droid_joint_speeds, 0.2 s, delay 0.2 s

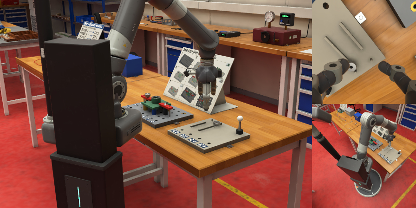R joints 18 21 -13 111 -8 56 -68, 490 -242 115, 0 0 -100, 95 30 0, 52, tips 0 -39 175, 30 122 159, 0 36 178, -30 123 159. Torso joints 732. Base. Camera -1105 -778 674, 85 42 -32, 44 -90 -3

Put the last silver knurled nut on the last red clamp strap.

[0.12, 0.12, 0.01, -0.02, 0.06, -0.11, -0.16, 0.66, 0.000, 0.000, 0.000, 0.000, 0.000, 0.000, 0.000, 0.000, 0.000, 0.000, 0.000, 0.000, 0.000, 0.000, 0.000, 0.00]
